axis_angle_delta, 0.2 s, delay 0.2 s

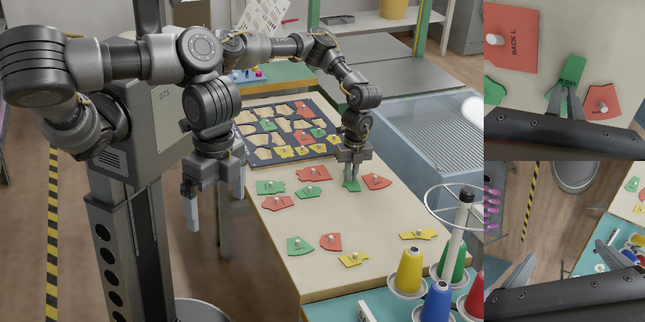R 439 -295 434, 0 0 -100, 13 99 0, 110. L 390 509 18, 0 0 -100, 75 66 0, 12. Base. Camera 910 -931 1033, -46 71 -54, 84 54 -1

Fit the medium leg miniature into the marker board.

right position: 0.0 0.0 0.0
left position: -0.5 0.4 2.7; rotation: 0.01 0.00 -1.00 2.8; gripper: 0.0
base: 0.0 0.0 0.0
